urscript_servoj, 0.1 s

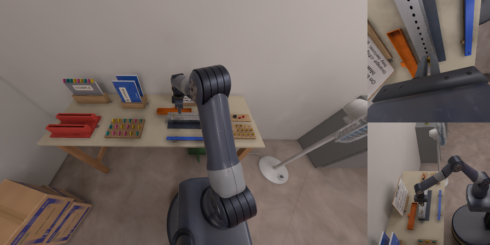R joints -19 50 65 0 66 -70, 581 179 128, -1 -1 -100, -100 1 0, 10. Torso joints 505. Base. Head 0 52. Camera 17 154 723, 61 0 -79, 0 -100 0
servoj([-0.3323, 0.8653, 1.1339, -0.0042, 1.1479, -1.2235])
rq_move(231)
set_torso([0.505])
set_base([0.000, 0.000, 0.0000])
set_head([-0.0010, 0.9073])

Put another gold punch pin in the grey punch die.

servoj([-0.3685, 0.9068, 1.0712, -0.0002, 1.1660, -1.1886])
rq_move(255)
set_base([0.000, 0.000, -0.0003])
set_head([-0.0031, 0.9068])
